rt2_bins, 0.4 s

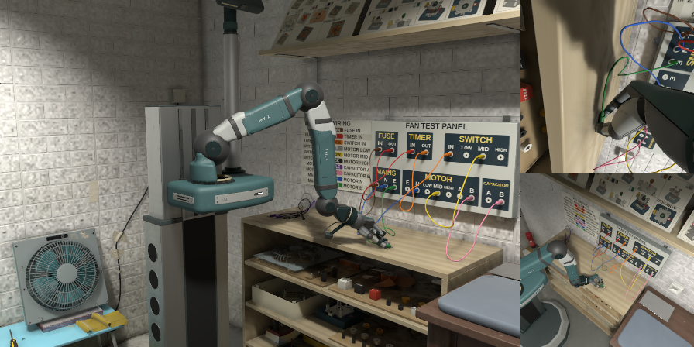R 379 465 12, 78 21 -59, -26 97 0, 7, tips 14 29 125, 16 58 125, 7 44 63. Base. Camera 1241 -838 457, -75 65 -14, 66 75 -1

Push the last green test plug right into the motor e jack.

0 125 127 127 128 128 130 255 129 134 127 128 124 128 127 127 138 128 128 128
